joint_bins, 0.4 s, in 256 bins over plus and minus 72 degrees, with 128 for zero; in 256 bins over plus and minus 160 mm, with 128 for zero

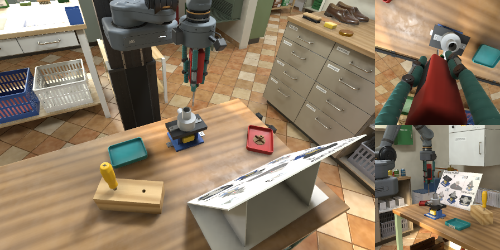R joints -43 44 17 120 -13 51 106, 475 100 249, -1 0 -100, 87 -50 -1, 47. Torso joints 851. Base. Camera 1006 -186 637, -64 32 -70, 43 90 2

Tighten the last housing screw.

127 124 138 120 129 125 133 75 128 128 128 128
